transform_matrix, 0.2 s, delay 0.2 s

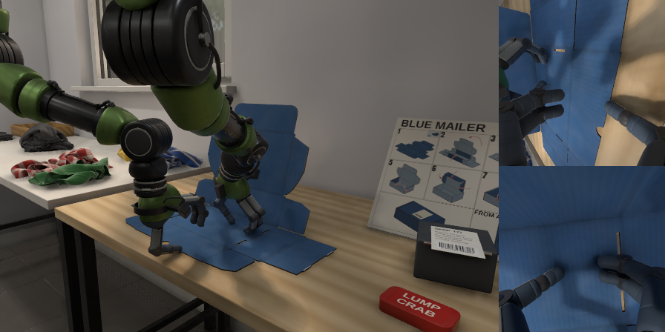R 464 -23 6, 25 -4 -97, -5 -100 3, 43, tips 0 -31 129, 12 28 130, -12 29 131. L 317 -10 27, 65 -2 -76, -76 2 -65, 52, tips 0 38 130, 12 -30 131, -12 -31 130. Base. Camera -135 -561 330, 74 64 -21, 65 -76 1
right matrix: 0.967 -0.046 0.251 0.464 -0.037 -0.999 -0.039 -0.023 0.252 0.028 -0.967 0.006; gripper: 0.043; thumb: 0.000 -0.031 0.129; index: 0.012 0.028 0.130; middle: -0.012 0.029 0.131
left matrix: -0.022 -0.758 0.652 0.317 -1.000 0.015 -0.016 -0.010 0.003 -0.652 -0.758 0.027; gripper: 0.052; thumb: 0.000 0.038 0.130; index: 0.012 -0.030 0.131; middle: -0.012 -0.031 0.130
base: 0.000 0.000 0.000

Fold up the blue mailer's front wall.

right matrix: 0.970 -0.038 0.238 0.457 -0.025 -0.998 -0.056 -0.026 0.240 0.048 -0.970 -0.006; gripper: 0.048; thumb: 0.000 -0.036 0.133; index: 0.012 0.029 0.130; middle: -0.012 0.032 0.132
left matrix: -0.023 -0.741 0.671 0.327 -1.000 0.015 -0.017 -0.010 0.003 -0.671 -0.741 0.037; gripper: 0.038; thumb: 0.000 0.026 0.130
